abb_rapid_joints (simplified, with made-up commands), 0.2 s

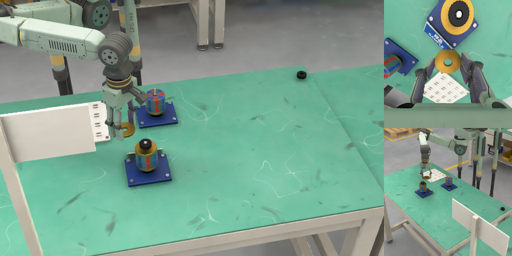R joints 53 109 -83 113 -71 89 16, 667 45 118, 1 -1 -100, 70 -71 1, 57. Torso joints 619. Base. Camera 1780 -7 1088, -73 16 -67, 22 98 0
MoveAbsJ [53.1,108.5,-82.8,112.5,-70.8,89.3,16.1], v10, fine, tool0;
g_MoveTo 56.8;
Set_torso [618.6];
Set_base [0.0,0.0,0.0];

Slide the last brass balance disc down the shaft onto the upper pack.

MoveAbsJ [52.2,109.9,-78.7,119.1,-67.4,89.8,24.3], v300, fine, tool0;
g_MoveTo 48.3;
Set_base [-0.2,0.0,0.0];
